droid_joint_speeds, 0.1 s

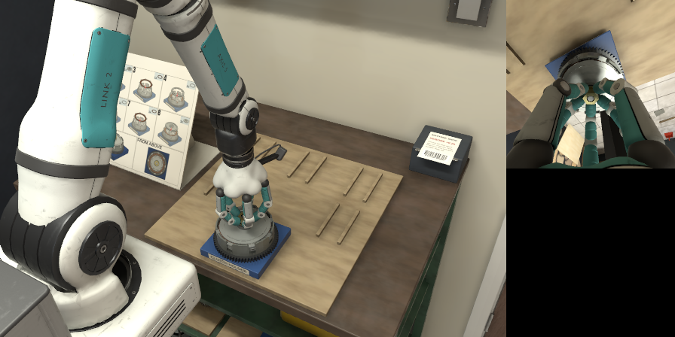R joints 0 24 132 0 23 169, 441 1 102, 0 0 -100, -98 -18 0, 20, tips 0 -19 147, 19 -6 146, 11 15 146, -10 14 146, -17 -5 146. Torso joints 786. Base. Camera -191 -444 845, 65 43 -63, 51 -86 -5

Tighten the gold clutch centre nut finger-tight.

[0.00, 0.00, 0.00, 0.00, 0.00, 0.00, 0.86, 0.000, -0.016, -0.005, 0.000, 0.000, 0.000, 0.007, 0.010, -0.003, 0.000, 0.000, 0.000, -0.017, -0.011, -0.001, 0.000, 0.000, 0.000, 0.00]
